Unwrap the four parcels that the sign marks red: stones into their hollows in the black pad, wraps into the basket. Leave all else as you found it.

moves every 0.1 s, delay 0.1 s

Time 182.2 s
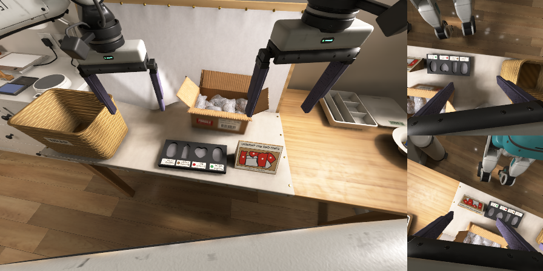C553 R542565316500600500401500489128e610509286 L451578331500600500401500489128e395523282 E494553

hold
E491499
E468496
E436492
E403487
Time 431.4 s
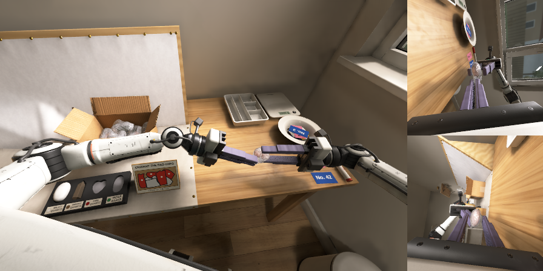C548 R545605322401511509511599499042e616571246 L540605316595531491531405497005e405578297 E515548

R519501498500500500486
R524500497500500498500
R523500495500500495500
R515500495499500488500 L501500500500500503500
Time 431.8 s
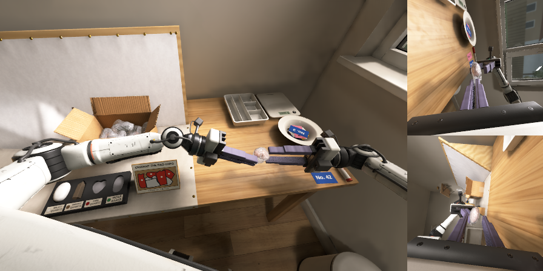C548 R552605321401512509512599499042e617570245 L540605316595531491531405497005e405578296 E515548

R506500495498500482500e516473493 L501501500501500507500
R501499495498500479500 L500500500501500510500
R500498494498500478500 L499501500501500511500
R500497494497500477500 L500501500501500511500
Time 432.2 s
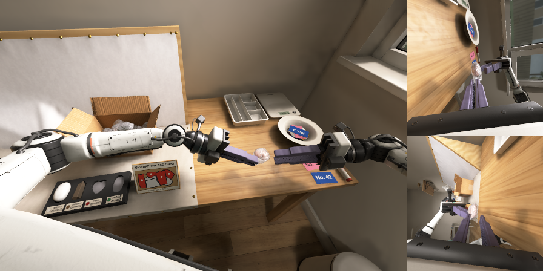C548 R556605319407535508535594497028e624560241 L540605316592539492539408497005e406572301 E515548

R500497494497500477500 L500501500501500511500
R500496494498499478500 L499501500501500512500
R501496494498499479500 L499501500501500512500
R501497494498500481500 L500501500501500510500
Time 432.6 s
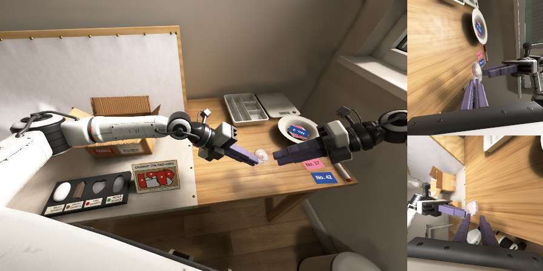C548 R556603316425565507565576495028e627548240 L540606316584554492554416495005e410564307 E515548

R501497495498500485500 L500501500501500508500
R500498498499500491500 L500500500501500505500
hold
R500500500
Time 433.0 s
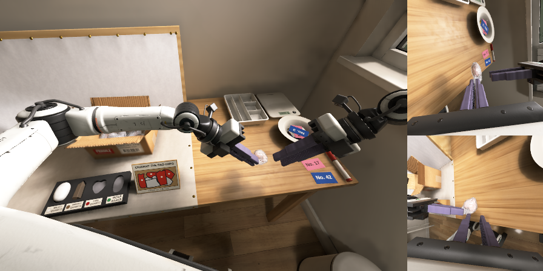C548 R556602314442581505581559493028e627541242 L540606316576564493564423494005e414560310 E515548

hold
R500500500500500501518 L500499500500500499500
R498501501501502506500 L500499500500500497500
R497501502503505511500 L500499500499500494500
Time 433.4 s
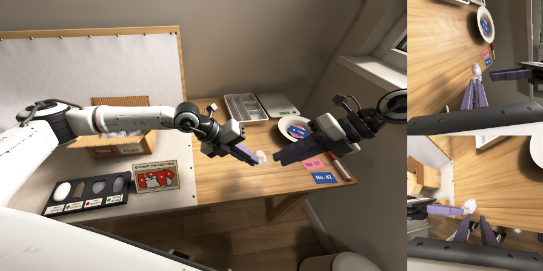C548 R556602314441581505581559493028e627541242 L540606316577564493564423494005e414560310 E515548

R497502502504507515500 L500498500499500491500
R495502503505508517500 L499497500499500489500
R495502504506508518500 L499497500499500488500
R496501504506508518500 L499497500499500488500
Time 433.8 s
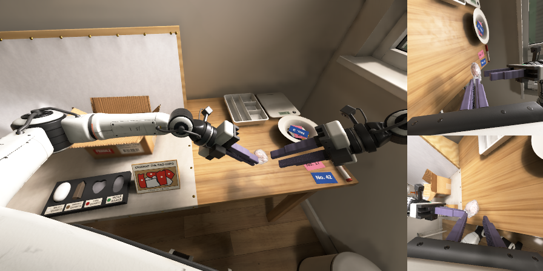C548 R555603315427566516566575490046e629547235 L540605316584554492554416496005e409564307 E515548

R497501504505508518500 L499497500499500488500
R497501503505508518500 L499497500499500488500
R497500504505508518500 L500498500499500490500
R497500504505508518500 L500498501500500492500
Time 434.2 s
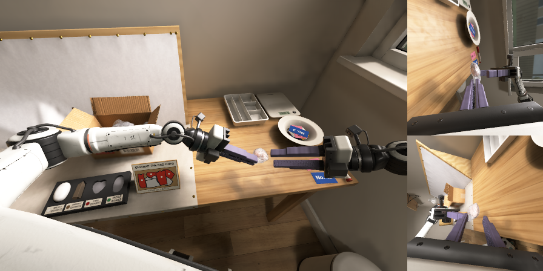C548 R553603317414542530541591490046e630555227 L539604316592538492538408497005e405572301 E515548

R496499504506508518500 L500498500500500495500
R496499504505508517500
R495501504503505511500 L500499500500500499500
R492503505502503505500
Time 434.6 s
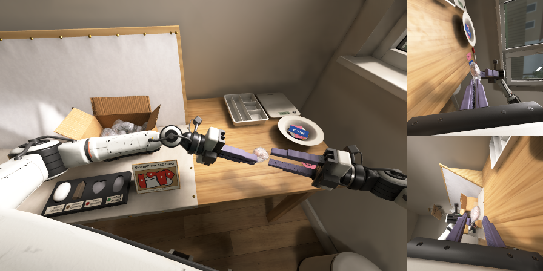C548 R551603319411516543514599494046e628565222 L539604316595531492531405497005e404577297 E515548

R489503506e497505507 L500500500
R488502506
R488501506
R488501506
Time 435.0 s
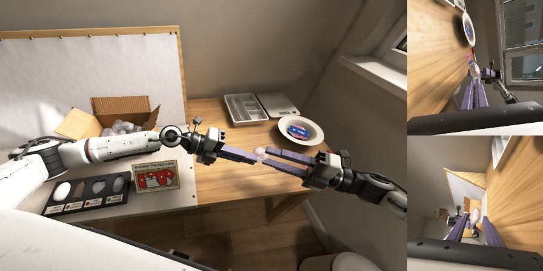C548 R547604321412511545510599495046e626568224 L539604316595531492531405497005e404577297 E515548

R490501505
R492501504500500500492
R495500502
hold
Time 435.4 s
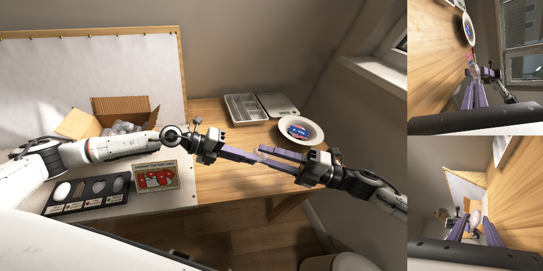C548 R542604324411511545509599495046e625569227 L539603316595531492531405497005e404577297 E515548

hold
hold
hold
R500500500500500500492
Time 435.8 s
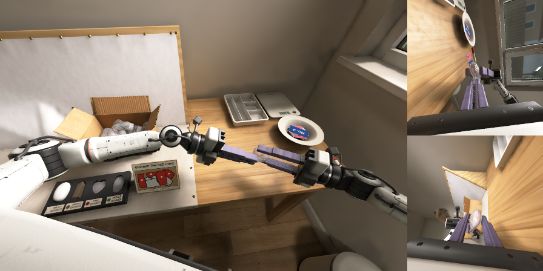C548 R542604324411511545509599495038e625569227 L539603316595531492531405497005e404577297 E515548

hold
hold
hold
R500497500 L498503501
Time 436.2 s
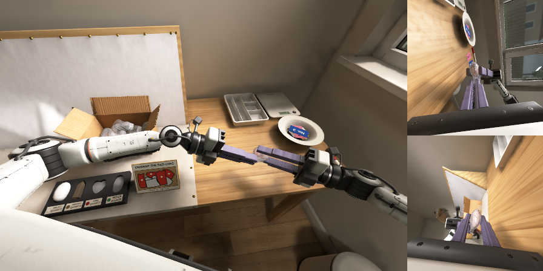C548 R542604324411511545509599495031e625569227 L539604316595531492531405497005e404577297 E515548

R501493500 L497506501
R501491500 L496508501
R501492500 L497508501
R501495500 L498506501
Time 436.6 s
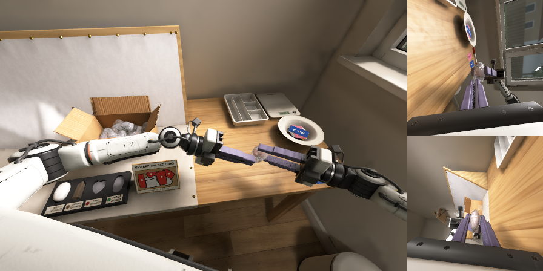C548 R542602324411511545510599495031e625568227 L538606316595530492530405497005e404578296 E515548

hold
hold
R501494500 L499506500
R501490500 L499508500
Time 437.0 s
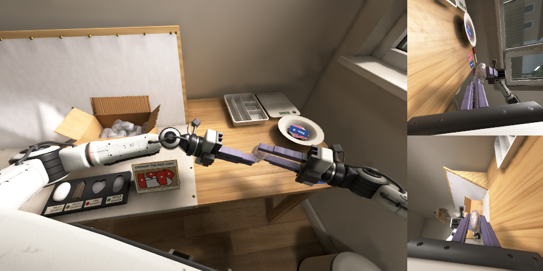C548 R542601324412511545510599495031e626568227 L538606317595530492529404497005e404579295 E515548

R501488500 L499509500
R500487501500500501497 L498511500
R500489501
hold
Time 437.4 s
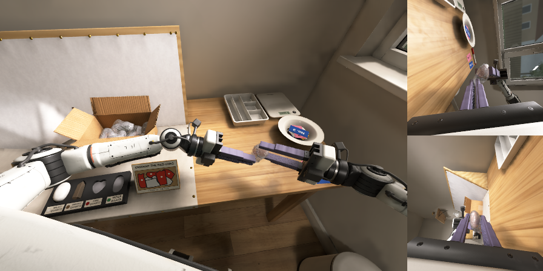C548 R543599324412513545512599494033e626566226 L539606317596528492528404496005e405581294 E515548

hold
hold
R500493500501500503500
R500494500
